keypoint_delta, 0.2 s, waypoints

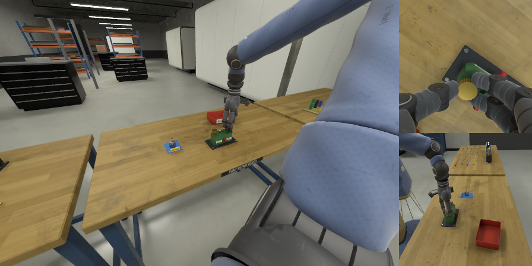R 174 377 702, 0 100 0, -54 0 -84, 14, tips 0 -19 176, 15 17 177, -15 18 177. Camera 476, 0 52 85, 100 0 0

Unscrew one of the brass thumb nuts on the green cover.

R498498500484500490516499508t500527487i500480492m500480492
